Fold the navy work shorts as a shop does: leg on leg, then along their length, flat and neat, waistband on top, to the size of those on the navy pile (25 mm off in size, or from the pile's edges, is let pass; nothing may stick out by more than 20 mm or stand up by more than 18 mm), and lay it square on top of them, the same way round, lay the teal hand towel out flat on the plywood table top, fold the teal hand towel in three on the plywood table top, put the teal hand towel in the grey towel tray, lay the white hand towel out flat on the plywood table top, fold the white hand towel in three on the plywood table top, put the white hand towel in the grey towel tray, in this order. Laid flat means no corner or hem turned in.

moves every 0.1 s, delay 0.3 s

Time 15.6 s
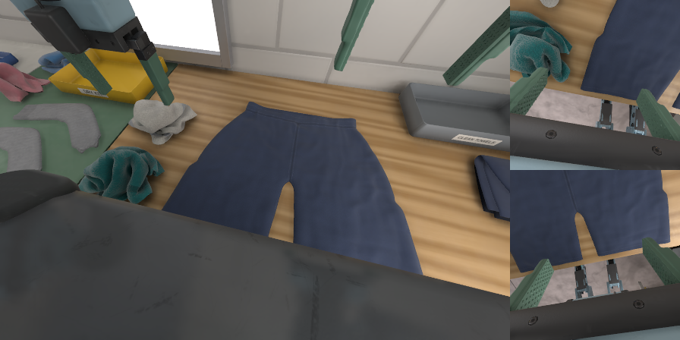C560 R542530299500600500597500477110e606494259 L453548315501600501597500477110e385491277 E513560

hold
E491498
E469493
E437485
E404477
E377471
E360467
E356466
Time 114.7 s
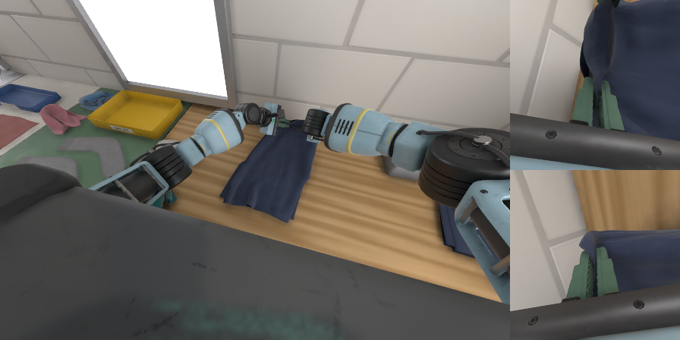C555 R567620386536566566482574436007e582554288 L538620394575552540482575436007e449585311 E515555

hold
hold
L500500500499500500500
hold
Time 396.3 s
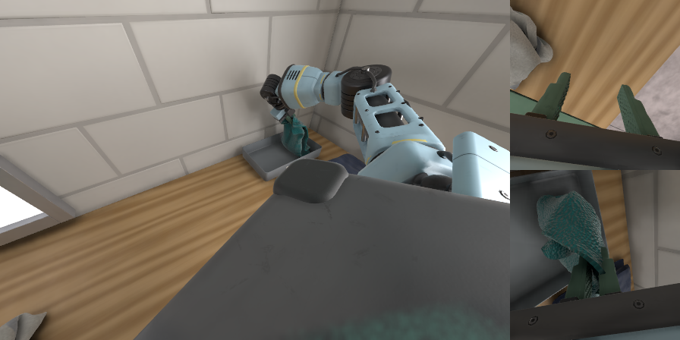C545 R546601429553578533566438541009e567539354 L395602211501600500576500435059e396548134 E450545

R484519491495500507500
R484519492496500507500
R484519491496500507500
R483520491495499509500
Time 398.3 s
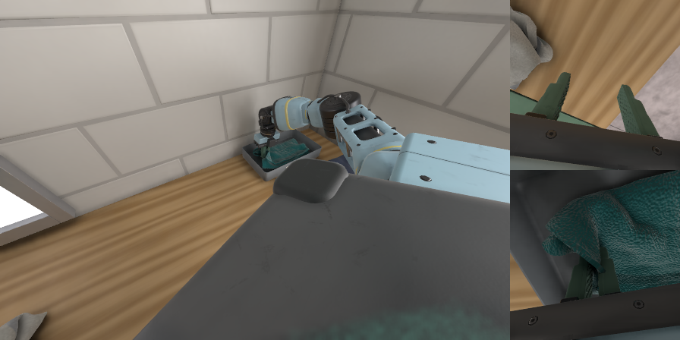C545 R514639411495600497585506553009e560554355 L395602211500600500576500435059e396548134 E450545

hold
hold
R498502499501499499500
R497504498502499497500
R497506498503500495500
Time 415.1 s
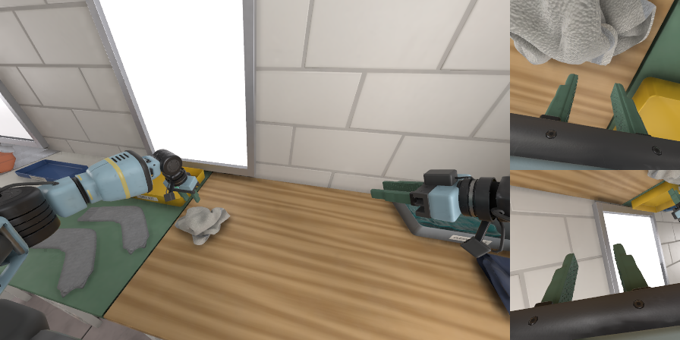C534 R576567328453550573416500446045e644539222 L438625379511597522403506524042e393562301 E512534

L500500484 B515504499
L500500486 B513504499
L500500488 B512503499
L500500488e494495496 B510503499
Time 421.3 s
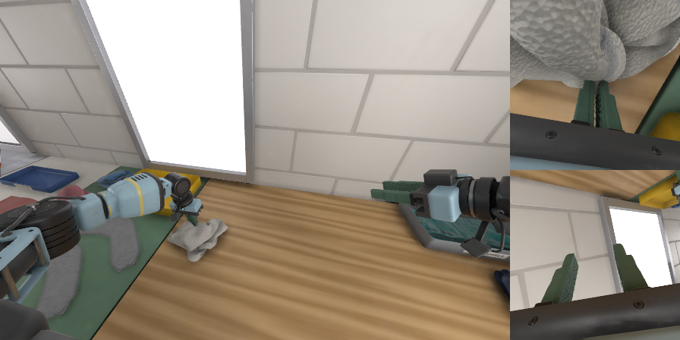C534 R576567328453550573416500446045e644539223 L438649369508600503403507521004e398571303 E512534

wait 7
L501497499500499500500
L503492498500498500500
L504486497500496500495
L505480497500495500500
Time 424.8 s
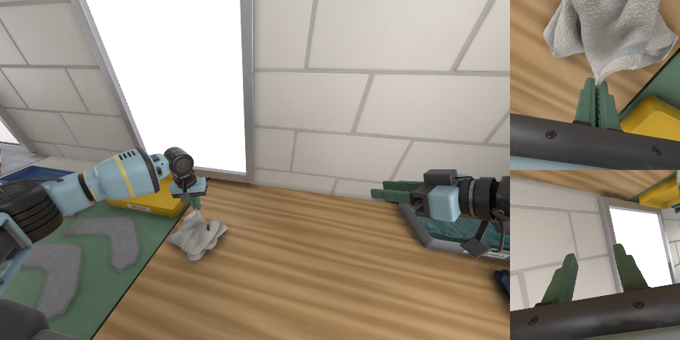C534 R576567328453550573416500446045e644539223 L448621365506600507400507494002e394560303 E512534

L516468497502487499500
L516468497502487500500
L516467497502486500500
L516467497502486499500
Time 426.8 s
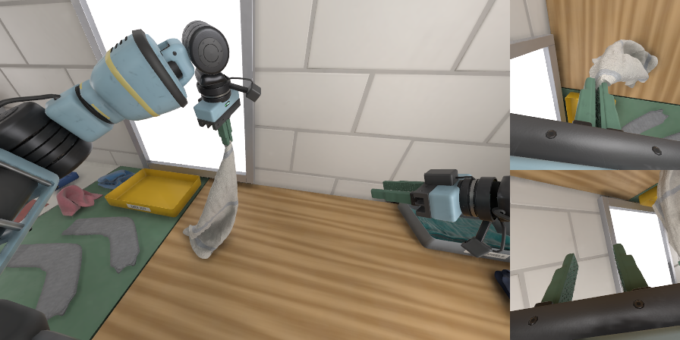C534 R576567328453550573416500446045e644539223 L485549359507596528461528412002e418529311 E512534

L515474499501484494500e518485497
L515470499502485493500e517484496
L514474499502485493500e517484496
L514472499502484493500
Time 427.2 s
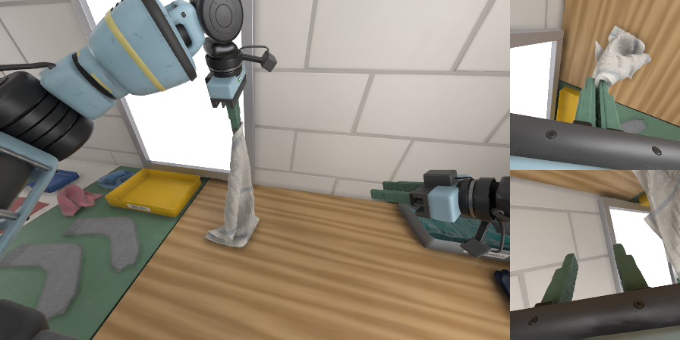C534 R576567328453550573416500446045e644539223 L492536359508595531484532407002e425520310 E512534

L514474499501484493500
L515474500501485494500
L514474500502485494500
L513475500502484493500
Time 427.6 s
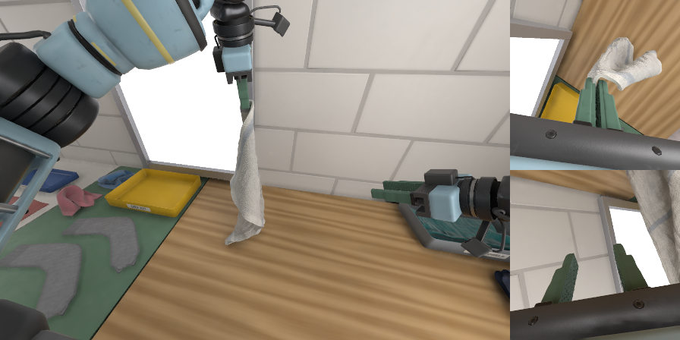C534 R576567328453550573416500446045e644539223 L497526358509593535506534406002e433512308 E512534

L512476500502484493500
L512477500501485494500
L510481500501488495500
L507487500501492496500
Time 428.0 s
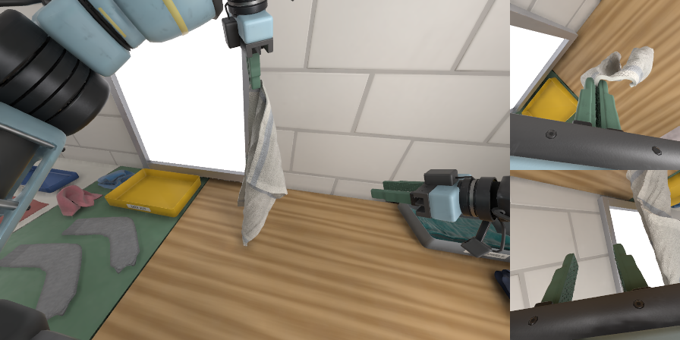C534 R576567328453550573416500446045e643539223 L503515358510592538530534411002e441507304 E512534

L503494500501496498500
hold
hold
hold
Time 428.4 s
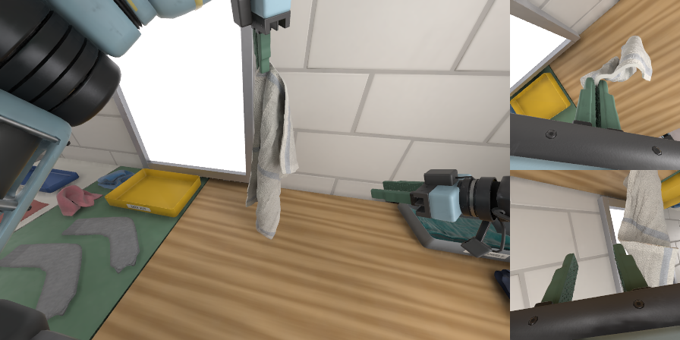C534 R576567328453550573416500446045e643539223 L507507358510591541548532418002e449502301 E512534

hold
hold
hold
hold
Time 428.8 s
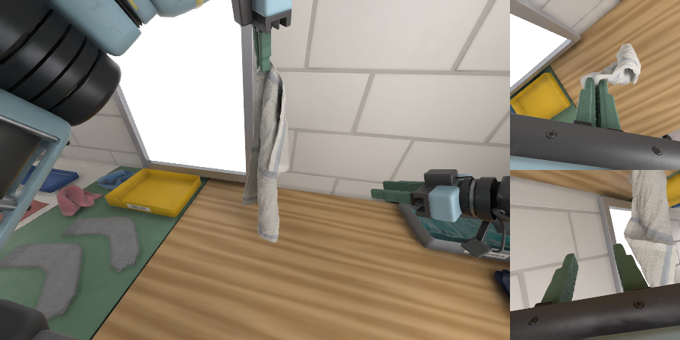C534 R576567328453550573416500446045e644539223 L507507358509591541548532419002e450502301 E512534

hold
hold
hold
hold
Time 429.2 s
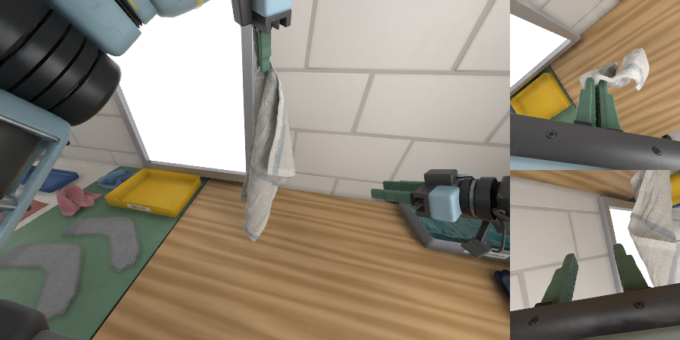C534 R576567328453550573416500446045e644539223 L507507358510591541548532419002e450502301 E512534

hold
hold
hold
hold
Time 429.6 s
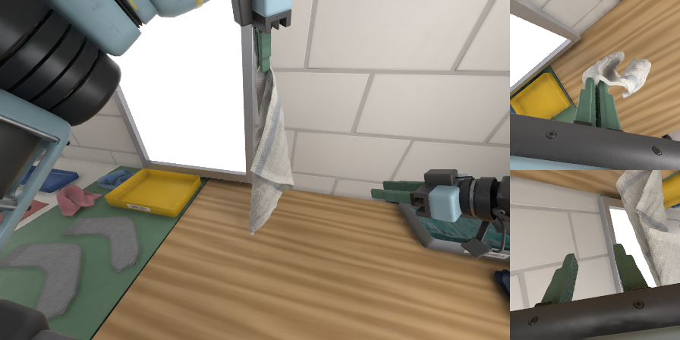C534 R576567328453550573416500446045e644539223 L507507358509591541548532419002e450502301 E512534

hold
hold
hold
hold
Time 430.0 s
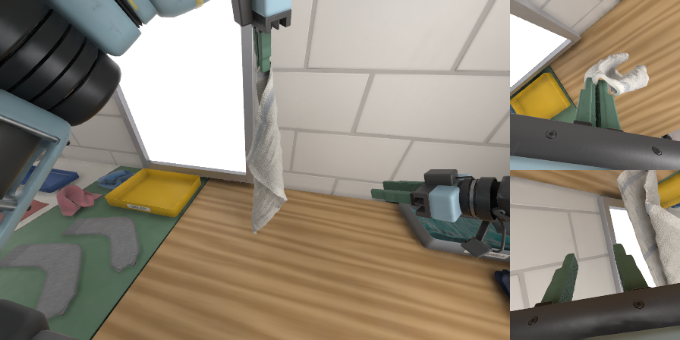C534 R576567328453550573416500446045e644539223 L507507358510591541548532419002e450502301 E512534

hold
hold
hold
hold
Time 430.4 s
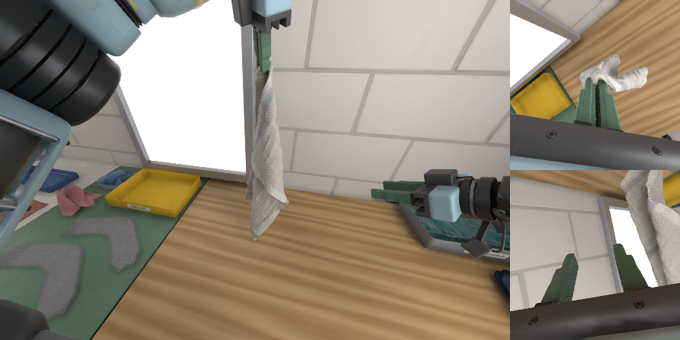C534 R576567328453550573416500446045e644539223 L507507358509591541548532419002e450502301 E512534

hold
hold
hold
hold
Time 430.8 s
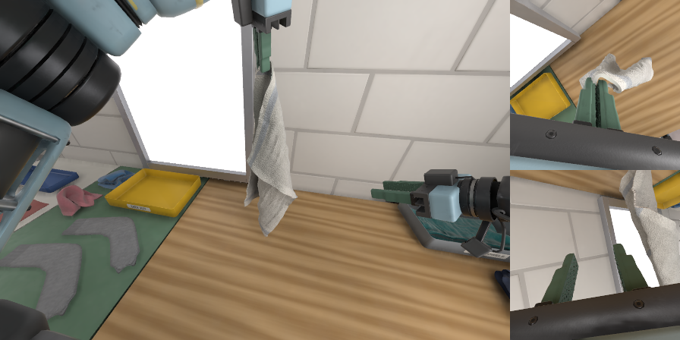C534 R576567328453550573416500446045e644539223 L507507358509591541548532419002e450502301 E512534

hold
hold
hold
hold
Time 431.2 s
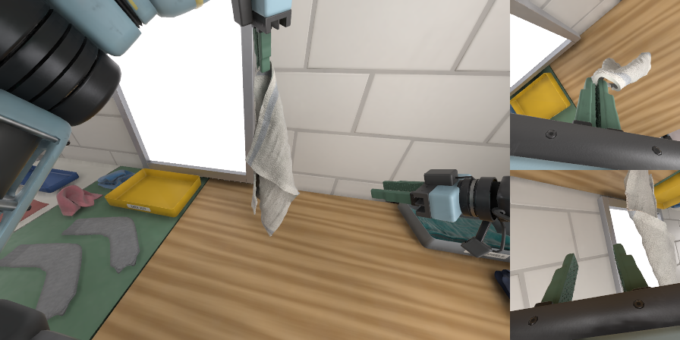C534 R576567328453550573416500446045e644539223 L507507358509591541548532419002e450502301 E512534

hold
hold
hold
hold
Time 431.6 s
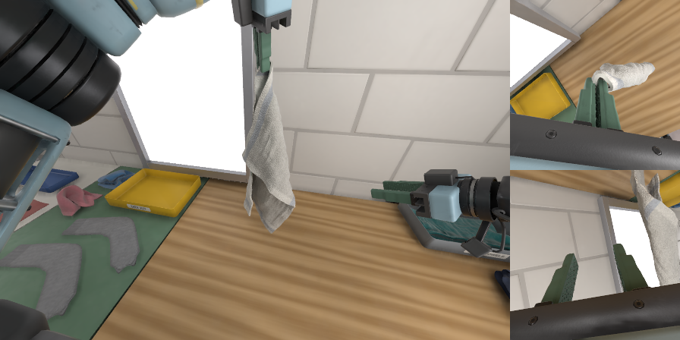C534 R576567328453550573416500446045e644539223 L507507358509591541548532419002e450502301 E512534

hold
hold
hold
hold
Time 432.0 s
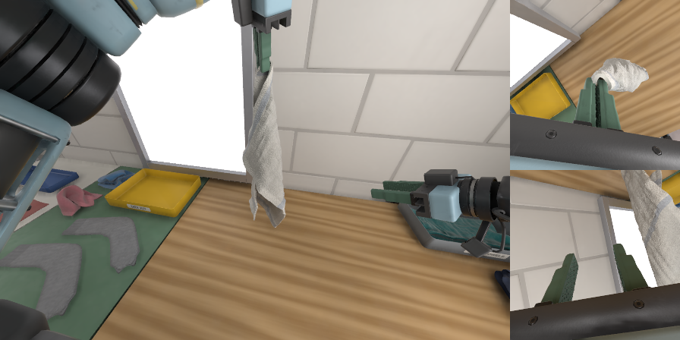C534 R576567328453550573416500446045e644539223 L507507358509591541548532419002e450502301 E512534

hold
hold
hold
hold
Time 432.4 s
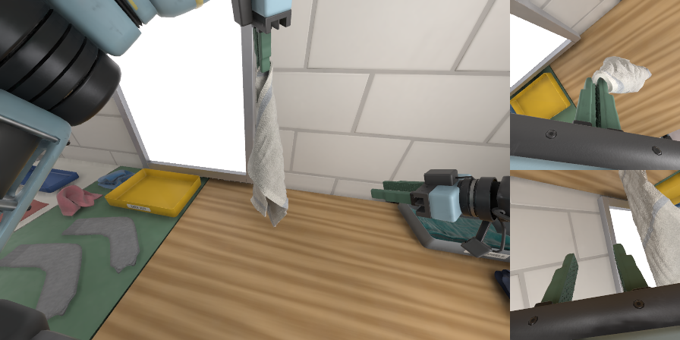C534 R576567328453550573416500446045e644539223 L507507358509591541548532419002e450502301 E512534

hold
hold
hold
hold
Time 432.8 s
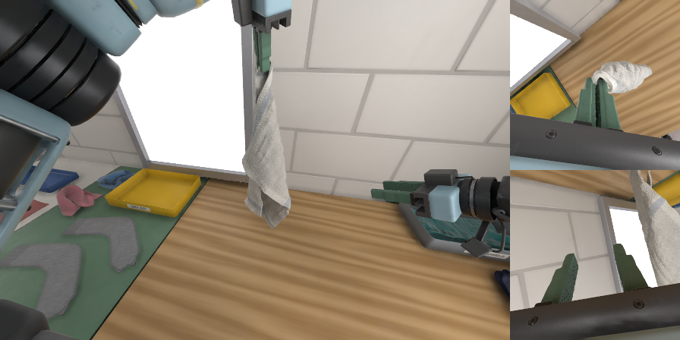C534 R576567328453550573416500446045e644539223 L507507358509591541548532419002e450502301 E512534

hold
hold
hold
hold
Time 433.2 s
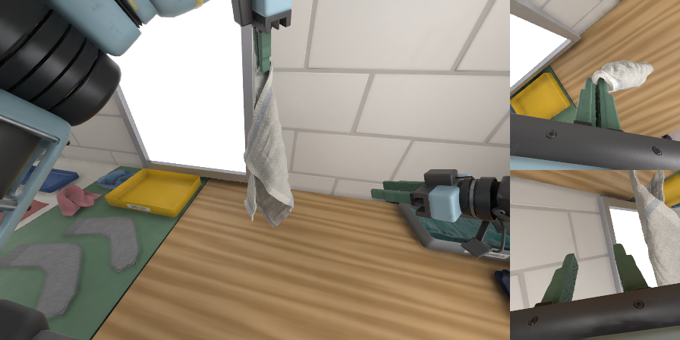C534 R576567328453550573416500446045e644539223 L507507358509591541548532419002e450502301 E512534

hold
hold
hold
hold
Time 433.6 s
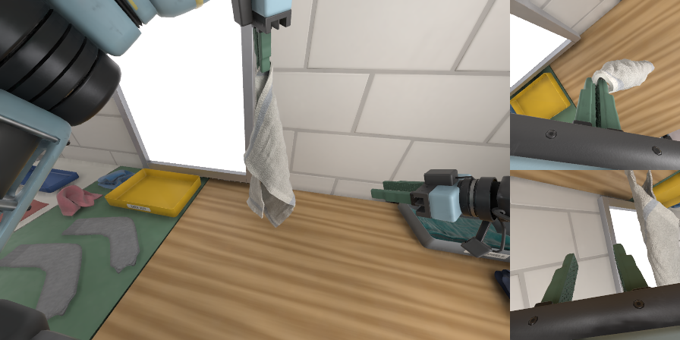C534 R576567328453550573416500446045e644539223 L507507358510591541548532419002e450502301 E512534

hold
hold
hold
R499499500 L501499500499496498500
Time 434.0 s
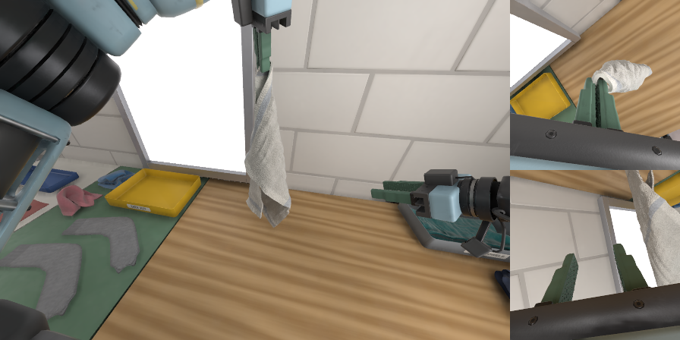C534 R576567328453550573416500446045e644539223 L507507358509591541548532419002e450502301 E512534

R497499499500501500500 L501499500499491497500
R495498499 L500500499499488496500
R494498499501501500500 L500500498498485494500
R493497498501502500500 L500500498498484493500
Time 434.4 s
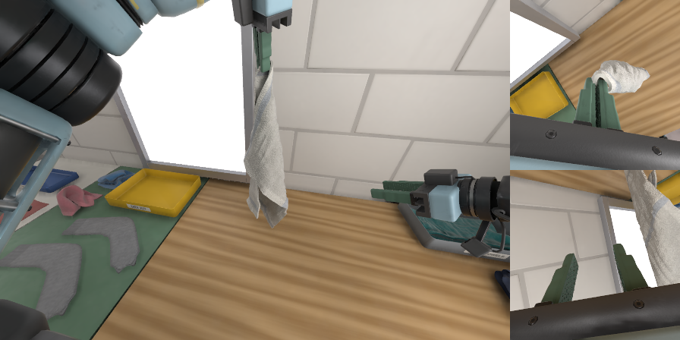C534 R576567328453550573416500446045e644539223 L507507358510591541550531419002e450502301 E512534

R493498498 L501500498498484494500e502497497
R493497498500502500500 L500500499498484494500
R493497498501502500500 L500499498498483493500
R493497498 L500500498498483493500
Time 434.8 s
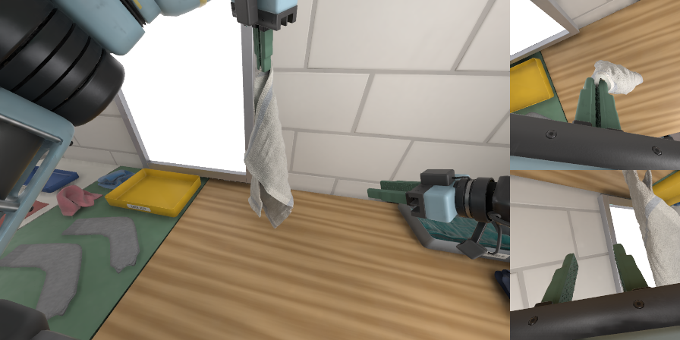C534 R573566328454549574415500448045e643538224 L507507357508591540568525431002e451502300 E512534

R493498499500501501500 L500500499498484494500
R492498498500502501500 L501500499498484494500
R492498498 L501500498498484493500
R492498498501502500500 L500500498498484493500
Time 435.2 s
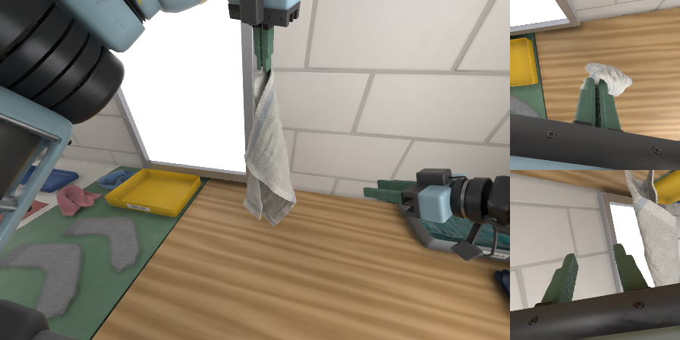C534 R570565327456548576414501450045e643538225 L508506356507592539586514452002e452501300 E512534

R492497498 L500499498497484494500
R492497498500502500500 L501499498497484494500
R492497498500502500500 L501499498498484494500
R491498498 L500500499498483493500
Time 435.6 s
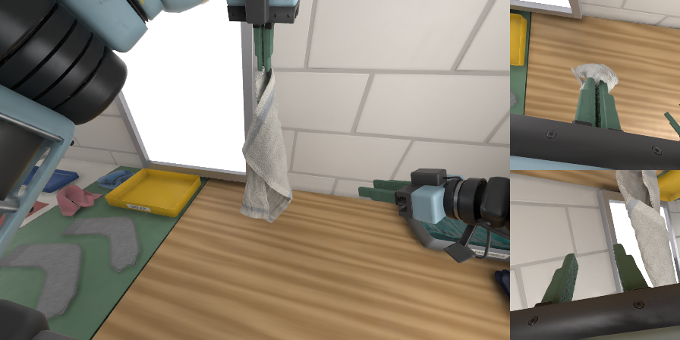C534 R566564326458547577412500452045e643537226 L508507356507592538596504473002e453501300 E512534

R491497498501501500500 L500500499498483493500e500498499
R491497498501502500500 L500500498498484494500
R491497497 L501500498498484494500
R491498497500502500500 L501501498498484493500
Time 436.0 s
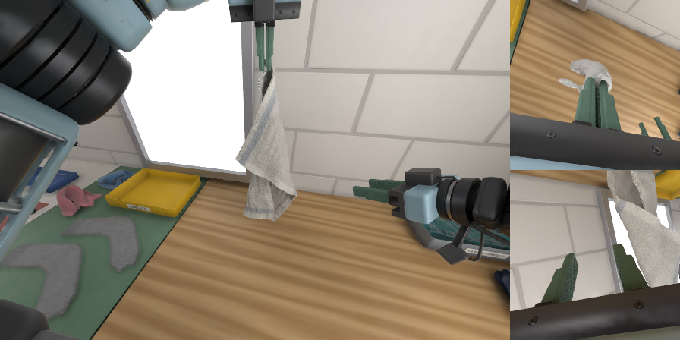C534 R563563325460547578411500454045e642537229 L508506355507593535600494497002e454501299 E512534

R491497498 L501500498498484493500
R490497498501501500500 L500499498498484494500
R491497498501502500500 L500500499498484494500
R491496497e495493508 L501499499498483494500
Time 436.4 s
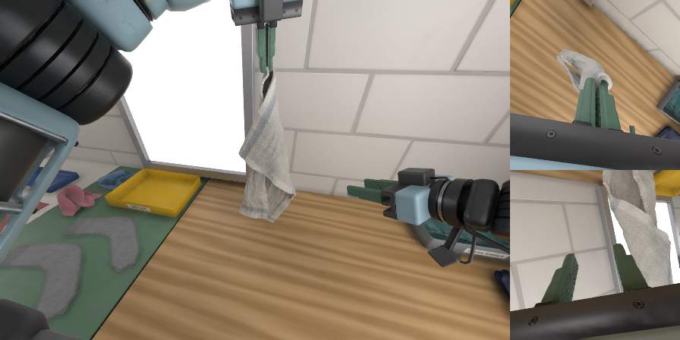C534 R559562324461547580410500456045e641536232 L508507355507594534597486518002e454501299 E512534

R490496497500502501500 L500500498498483495500
R490497497501502501500 L500499498499484495500
R490497498501503500500 L500499498499483495500e500497498
R490496498501503500500 L501500498498483495500
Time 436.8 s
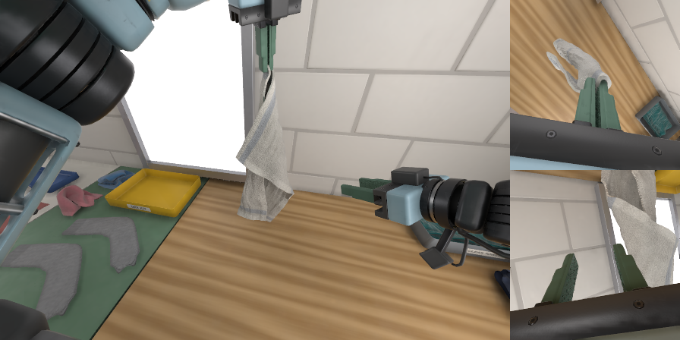C534 R555560323463546581409501459045e639534235 L508507354507594533587478545002e455501299 E512534

R489496497501502500500 L501500498498483495500
R489497497500502500500 L500501499498483495500
R489496497500503500500 L500500499498483495500
R488496497501503500500 L500500499499483495500
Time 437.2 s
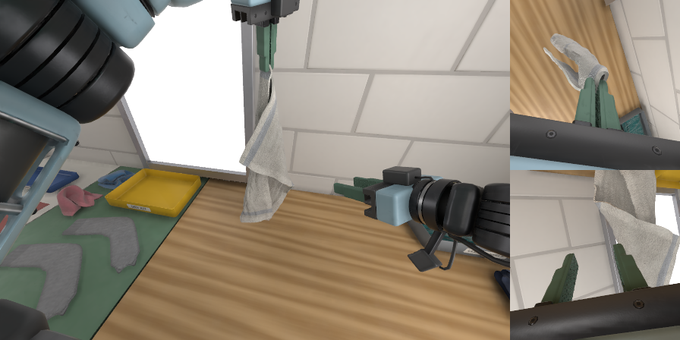C534 R550559322466544583407500462045e637533239 L509507353506595532572474565002e456500298 E512534

R488497497501502500500 L500500498499483495500
R488496497501502500500 L500499498498484495500
R489496497501503501500 L500499498498484495500
R488496497 L501500498498483495500
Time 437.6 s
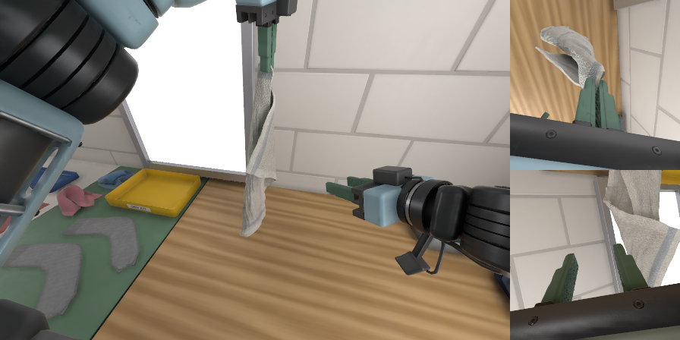C534 R545557321470544585406501466045e635531244 L509507352505595531551471581002e457501298 E512534

R487496497500502500500 L501500498498483495500
R487496497500503500500e489488513 L501500499498483495500
R487496496501503500500 L500500498499483495500
R487495496501502500500 L500500498499483495500e498497498
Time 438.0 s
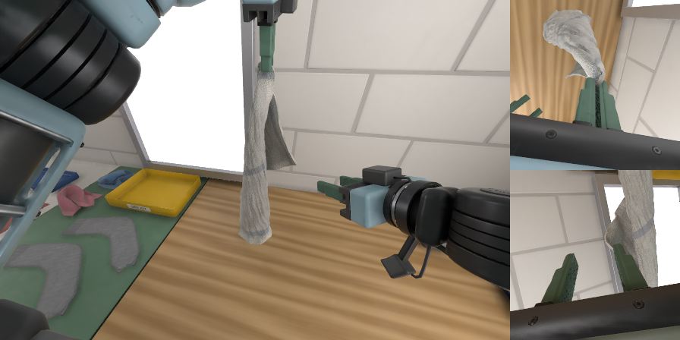C534 R541556319472543586405500469045e631529250 L509507352505596529531471591002e458501298 E512534

R487496497500502500500 L500500499498484495500
R487496497500502500500 L500499498498484495500
R487495497501503500500 L501499498498483495500
R487495496 L500499498498483495500
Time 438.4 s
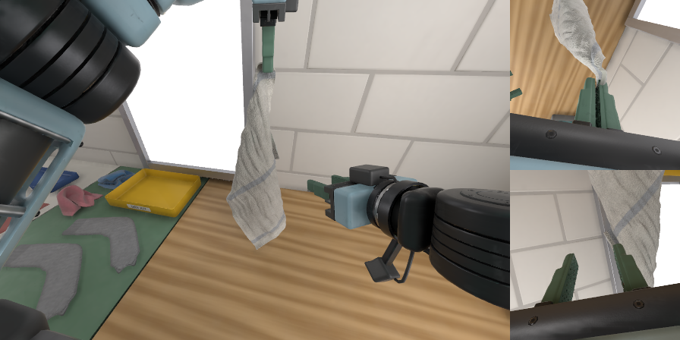C534 R535554318475542587404500472045e625525256 L509507351505596528502472596002e458500298 E512534

R487495496501502501500 L500500498499484495500
R489496497501502501500 L500500499499487496500
R492498498 L500500499499491497500
R496499499500501500500
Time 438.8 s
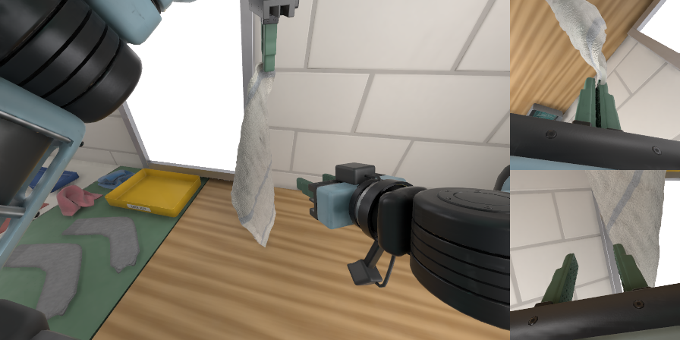C534 R529552316478541588403500476045e619522261 L509506350505596526476476594002e459500297 E512534

L501500500500498500500
hold
hold
hold
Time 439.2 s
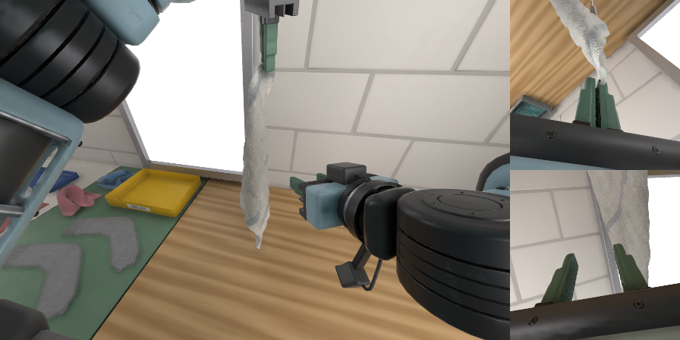C534 R526551315480541589403500478045e615520264 L509506350506597526465478591002e458500297 E512534

hold
hold
hold
hold
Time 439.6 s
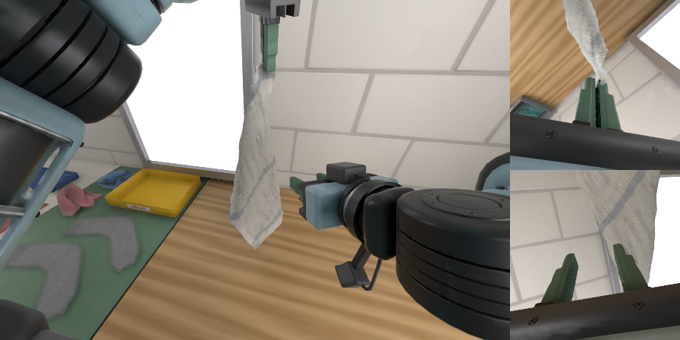C534 R526551315480541589403500478045e615520265 L509507350505597526465478591002e459500297 E512534

hold
hold
hold
hold
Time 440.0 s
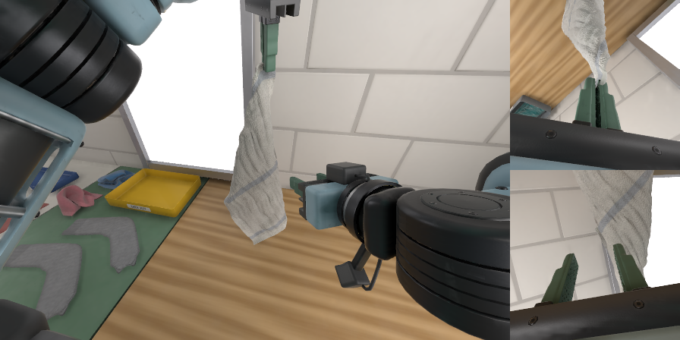C534 R526551315480541589403500478045e615520265 L509507350505597526465478591002e459500297 E512534

hold
hold
hold
hold
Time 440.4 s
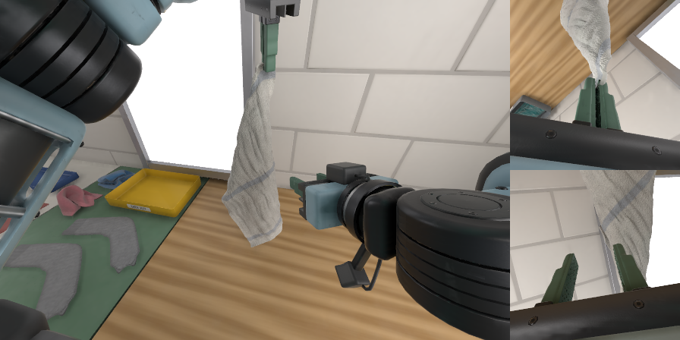C534 R526551315480541589403500478045e615520265 L509507350505597526465478591002e459500297 E512534

hold
hold
hold
hold
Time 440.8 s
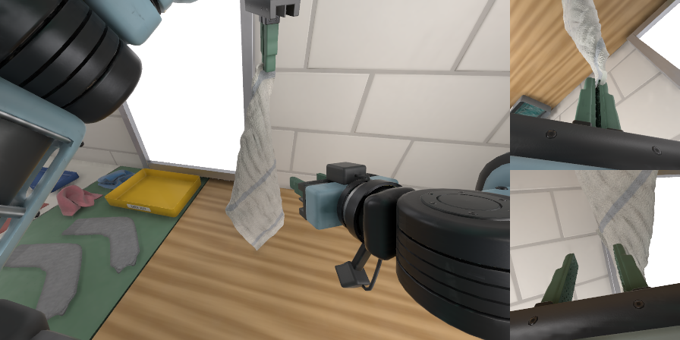C534 R526551315480541589403500478045e615520265 L509507350505597526465478591002e459500297 E512534

hold
hold
hold
hold
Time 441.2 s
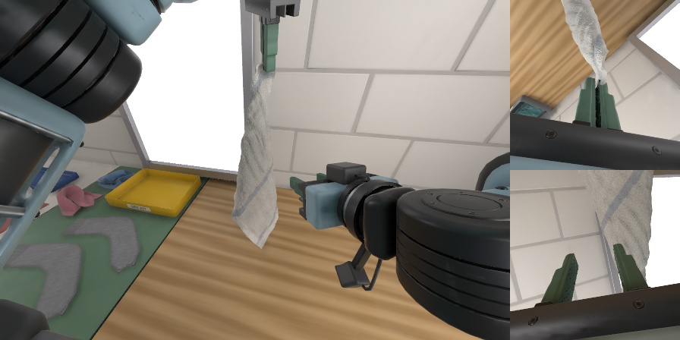C534 R526551315480541589403500478045e615520265 L509507350505597526465478591002e459500297 E512534

hold
hold
hold
hold
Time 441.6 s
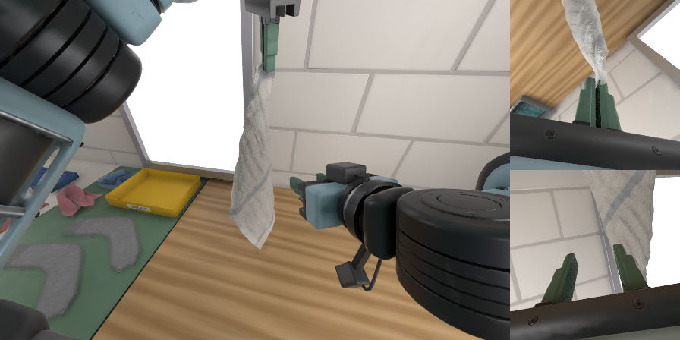C534 R526551315480541589403500478045e615520265 L509507350505597526465478591002e459500297 E512534

hold
hold
hold
hold
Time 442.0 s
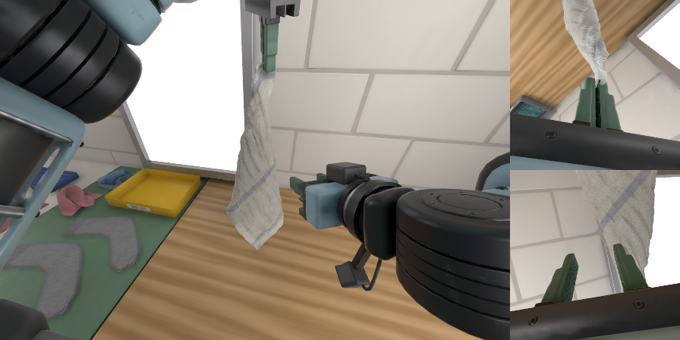C534 R526551315480541589403500478045e615520265 L509507350505597526465478591002e459500297 E512534

hold
hold
hold
hold
